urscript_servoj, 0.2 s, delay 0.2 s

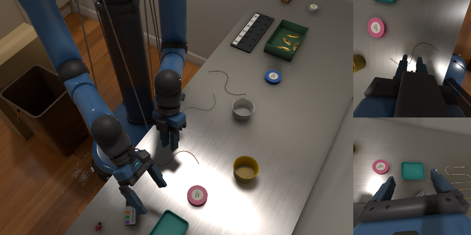R joints -28 29 81 9 -66 142, 659 132 130, 54 45 -71, 82 -48 31, 94. L joints -5 -3 125 0 -100 -33, 467 185 75, 37 -3 -93, -57 -80 -20, 26. Torso joints 705. Camera 984 218 968, -57 -1 -82, 4 100 -3
servoj([-0.4938, 0.5122, 1.4180, 0.1572, -1.1604, 2.4721]) # right
rq_move(0) # right
servoj([-0.0785, -0.0552, 2.1862, 0.0025, -1.7495, -0.5719]) # left
rq_move(185) # left
set_torso([0.705])

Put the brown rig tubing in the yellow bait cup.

servoj([-0.0748, 0.0814, 1.9960, 0.0076, -1.9175, -0.5880]) # left
rq_move(215) # left
